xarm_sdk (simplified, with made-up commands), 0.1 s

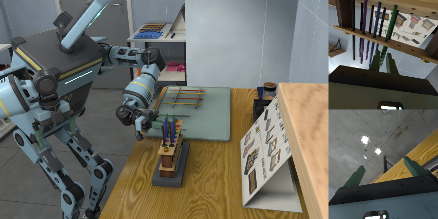R 379 -329 233, 0 0 -100, 25 97 0, 110. L 633 -4 178, 100 0 1, 0 100 0, 18. Base. Camera 1217 -954 804, -48 76 -45, 86 51 -5
right.set_servo_cartesian([378.8, -329.4, 233.0, 179.9, 0.2, 165.4])
right.set_gripper_position(850)
left.set_servo_cartesian([632.7, -3.8, 178.2, 1.6, 89.6, 1.8])
left.set_gripper_position(136)
base.move(0.0, 0.0, 0.0)

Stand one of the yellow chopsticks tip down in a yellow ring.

left.set_servo_cartesian([625.5, -4.3, 178.2, 11.4, 89.5, 11.6])
